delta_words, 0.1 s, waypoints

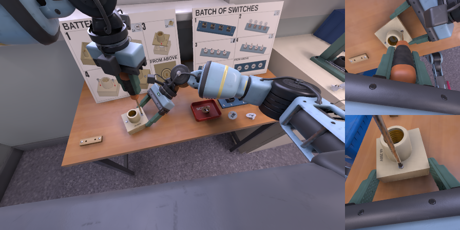R -114 400 259, -71 57 -41, -50 1 87, 86. L -121 246 254, 1 100 -1, 95 -1 -32, 29. Camera 426, 0 84 54, 100 0 0

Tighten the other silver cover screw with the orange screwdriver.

R left 1 up 1 tipaway 0 close 9 L left 1 down 3 away 1 cw 30 close 28
